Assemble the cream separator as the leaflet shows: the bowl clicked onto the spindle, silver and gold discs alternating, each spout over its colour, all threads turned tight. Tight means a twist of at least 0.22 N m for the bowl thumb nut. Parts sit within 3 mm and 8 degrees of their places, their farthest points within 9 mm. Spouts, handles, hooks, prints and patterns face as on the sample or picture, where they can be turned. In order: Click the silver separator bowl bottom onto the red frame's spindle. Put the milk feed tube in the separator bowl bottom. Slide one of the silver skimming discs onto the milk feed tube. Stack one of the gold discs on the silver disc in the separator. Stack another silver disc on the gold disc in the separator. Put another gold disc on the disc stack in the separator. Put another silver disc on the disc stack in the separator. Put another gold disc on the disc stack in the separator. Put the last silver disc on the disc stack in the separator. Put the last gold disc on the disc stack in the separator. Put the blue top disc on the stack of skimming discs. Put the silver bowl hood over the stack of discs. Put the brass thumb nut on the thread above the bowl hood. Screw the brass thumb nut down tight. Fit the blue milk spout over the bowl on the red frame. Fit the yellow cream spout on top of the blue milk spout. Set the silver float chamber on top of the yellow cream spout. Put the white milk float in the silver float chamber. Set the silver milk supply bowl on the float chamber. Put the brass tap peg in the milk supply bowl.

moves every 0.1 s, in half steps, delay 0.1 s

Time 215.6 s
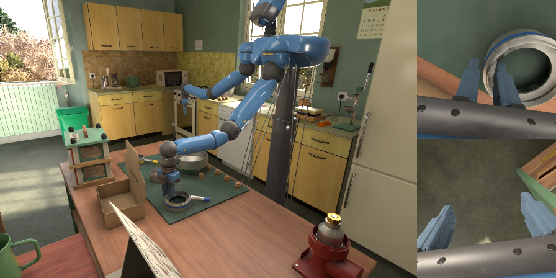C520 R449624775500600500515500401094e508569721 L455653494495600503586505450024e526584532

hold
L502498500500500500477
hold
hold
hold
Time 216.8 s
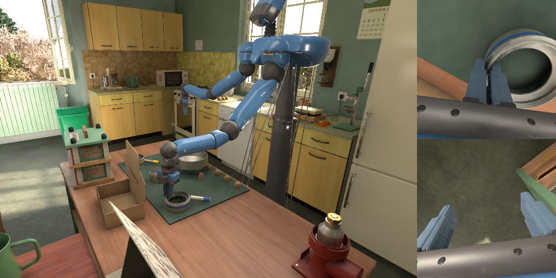C520 R450624775500600500515500401094e508569721 L455653494495600503586506450009e526584532

L527460479500498500500
L551454464500496500500
L573456451500496498500
L582458444500494498500
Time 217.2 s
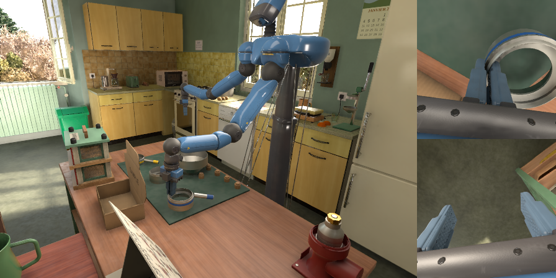C520 R449624775500600500515500401094e508569721 L461647490495600502587506451009e531588532

L584460442500494498500
L584460440500494498500
L584460440500492500500
L582460442500492500500
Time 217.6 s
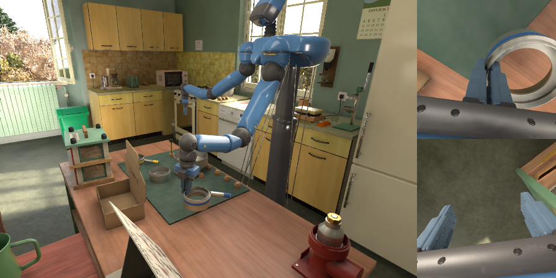C520 R450624775500600500515500401094e508569721 L479638477495600503589506455009e541592528

L582460442500492498500
L582460442498492500500
L582460440496490501500
L582460440491490505500
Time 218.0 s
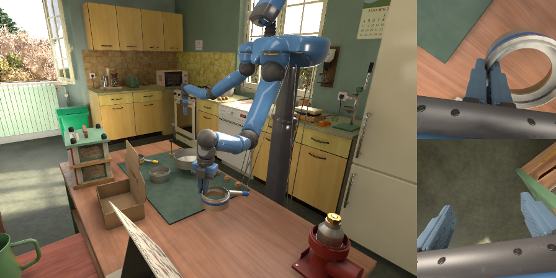C520 R450624775500600500515500401094e508569721 L498629464494600502592506461009e548593523

L580458440487490506500
L581458438485490506500
L582458438485490504500
L582460438488488502500
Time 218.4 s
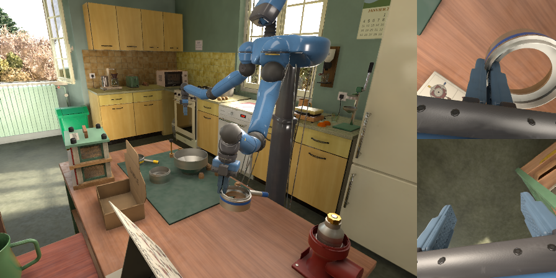C520 R450624775500600500515500401094e508569721 L518619448489599491594508468009e558593518

L582460438488488502500
L582460440490490501500
L582460440492490499500
L582458440492490499500
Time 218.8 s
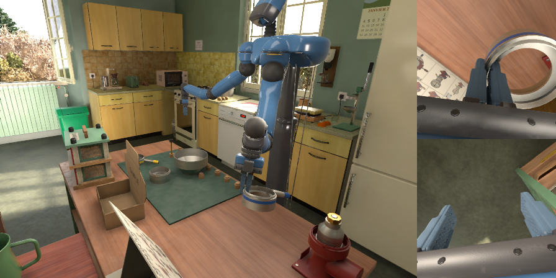C520 R450624775500600500515500401094e508569721 L535611436488598483596508475009e563592513

L584458442494492497500
L584460442496492498500
L584462440499492496500
L586470442505492495500
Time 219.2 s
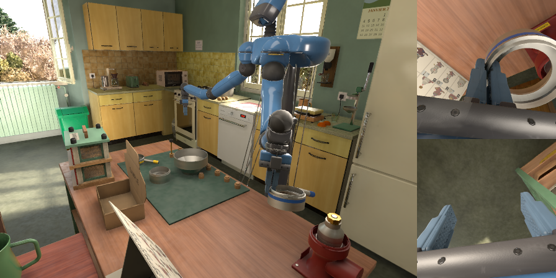C520 R450624775500600500515500401094e508569721 L553602423490597478598506481009e570586504

L586480444513494496500
L579490450523494497500
L572496457529494496500
L557498467523496497500
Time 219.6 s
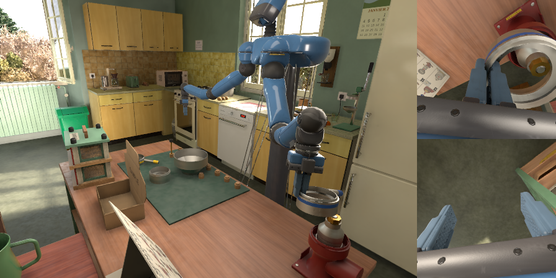C520 R450624775500600500515500401094e508569721 L572598411493599488599505487009e578572491

L541498477514498498500
L524498489
L506498497
hold
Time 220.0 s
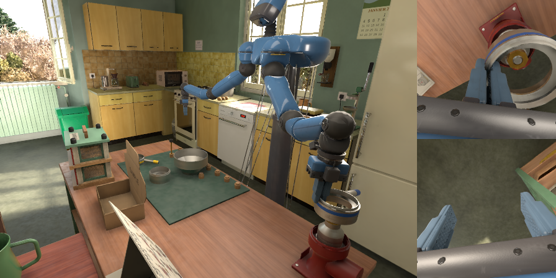C520 R450624775500600500515500401094e508569721 L582597405495600501599505489009e583558482

hold
L502512500
L504528502
L502544502500502500500
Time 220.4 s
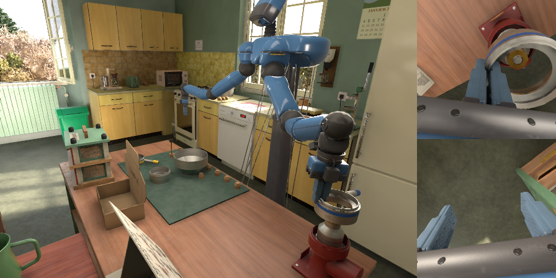C520 R449624775500600500515500401094e508569721 L582600405495600500599505489009e583560483

L500556500
L500564500
L500564500
L500550500
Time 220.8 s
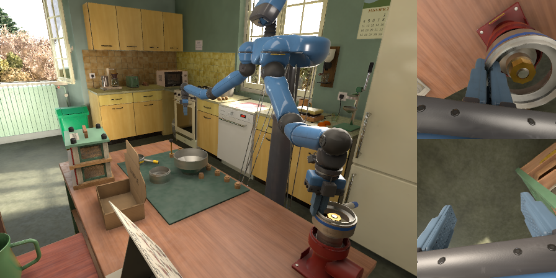C520 R450624775500600500515500401094e508569721 L582611405495600501599506488009e583562484

L502534500
L502518500
hold
hold
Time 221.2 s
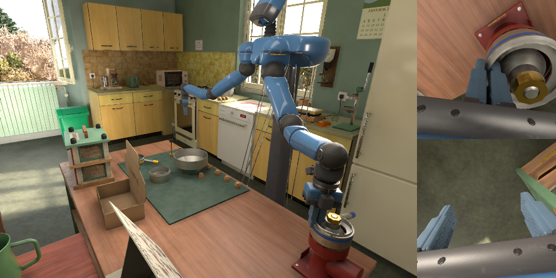C520 R450624775500600500515500401094e508569721 L582620405495600500599505488009e583563485

hold
hold
L500500502
L500502502
L500506500
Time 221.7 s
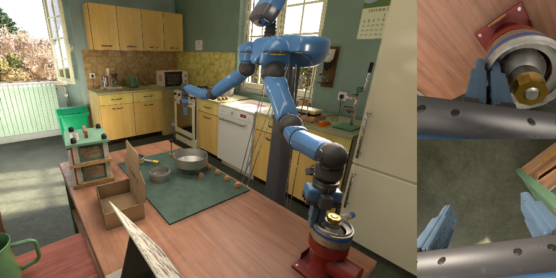C520 R450624775500600500515500401094e508569721 L582620406495600500599505488009e583564485

L500506500500500500511
hold
L500500500
hold
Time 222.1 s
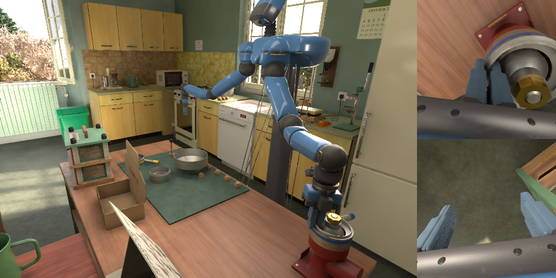C520 R450624775500600500515500401094e508569721 L582621405494600500599506488017e583564485

hold
hold
L500476502
L498454504
L486452514500504500500
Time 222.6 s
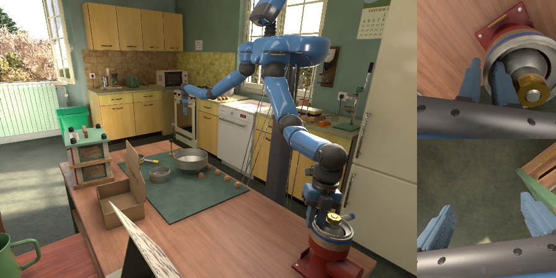C520 R450624775500600500515500401094e508569721 L582617406495600500599505488020e582564485

L472460529500508500504
L454480549498514498500
L438500563496520498500
L431514568490524499500
